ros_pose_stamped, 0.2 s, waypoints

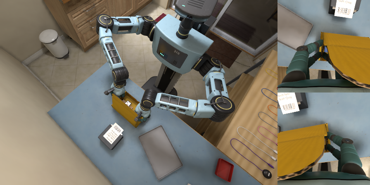R 516 -92 179, 26 -2 -97, -15 -99 -2, 0, tips 19 -1 127, 19 12 131, -19 13 130, -19 1 128. L 515 104 179, 27 1 -96, 12 -99 2, 0, tips 18 5 128, 19 -7 131, -19 -12 129, -19 0 127. Base. Camera 658 185 963, -30 -23 -93, -66 75 3
right_pose: {position: {x: 0.5160, y: -0.0919, z: 0.1790}, orientation: {x: -0.989, y: 0.074, z: -0.132, w: 0.002}}
right_gripper: {position: 0.0000}
right_thumb: {thumb_x: 0.0191, thumb_y: -0.0006, thumb_z: 0.1268}
right_index: {index_x: 0.0186, index_y: 0.0117, index_z: 0.1314}
right_middle: {middle_x: -0.0186, middle_y: 0.0130, middle_z: 0.1300}
right_ring: {ring_x: -0.0186, ring_y: 0.0008, ring_z: 0.1276}
left_pose: {position: {x: 0.5150, y: 0.1039, z: 0.1786}, orientation: {x: 0.989, y: 0.062, z: 0.135, w: 0.003}}
left_gripper: {position: 0.0000}
left_thumb: {thumb_x: 0.0183, thumb_y: 0.0054, thumb_z: 0.1278}
left_index: {index_x: 0.0186, index_y: -0.0067, index_z: 0.1309}
left_middle: {middle_x: -0.0186, middle_y: -0.0123, middle_z: 0.1291}
left_ring: {ring_x: -0.0186, ring_y: 0.0000, ring_z: 0.1271}
base: {forward: 0.0000, left: 0.0000, turn_left: 0.000}

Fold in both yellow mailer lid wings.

right_pose: {position: {x: 0.5011, y: -0.0877, z: 0.1679}, orientation: {x: -0.979, y: 0.060, z: -0.193, w: 0.006}}
right_thumb: {thumb_x: 0.0190, thumb_y: 0.0154, thumb_z: 0.1148}
right_index: {index_x: 0.0186, index_y: -0.0311, index_z: 0.0993}
right_middle: {middle_x: -0.0186, middle_y: -0.0249, middle_z: 0.1027}
right_ring: {ring_x: -0.0186, ring_y: 0.0306, ring_z: 0.1011}
left_pose: {position: {x: 0.5030, y: 0.0984, z: 0.1673}, orientation: {x: 0.979, y: 0.057, z: 0.193, w: 0.007}}
left_thumb: {thumb_x: 0.0190, thumb_y: -0.0120, thumb_z: 0.1151}
left_index: {index_x: 0.0186, index_y: 0.0331, index_z: 0.0982}
left_middle: {middle_x: -0.0186, middle_y: 0.0234, middle_z: 0.1039}
left_ring: {ring_x: -0.0186, ring_y: -0.0291, ring_z: 0.1025}
base: {forward: -0.0001, left: -0.0001, turn_left: 0.000}
